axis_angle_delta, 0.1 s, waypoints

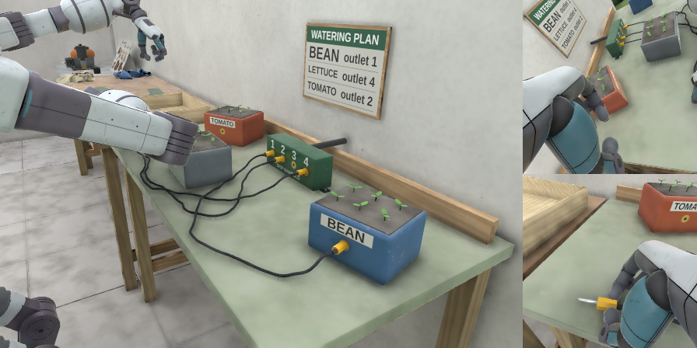R 482 473 837, -2 43 -90, 100 4 0, 3, tips 23 40 132, 27 71 135, 9 54 80. L 659 642 1108, 1 0 -100, -50 87 0, 16, tips 24 -33 133, 26 -84 135, 9 -55 93. Base. Camera 226 -945 1306, 47 79 -40, 86 -51 0

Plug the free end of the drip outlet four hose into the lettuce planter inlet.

right position: -0.1 0.0 2.1; rotation: -0.52 0.11 -0.85 0.6; gripper: 0.0; thumb: 0.2 0.5 -0.2; index: 0.1 -0.5 -0.3; middle: 0.0 0.1 -0.1
left position: 0.0 0.0 0.0; rotation: 0.24 -0.60 -0.77 0.6; gripper: 1.5; thumb: 0.0 0.0 0.0; index: 0.0 0.1 0.0; middle: 0.0 0.0 0.0
base: 0.0 0.0 0.0
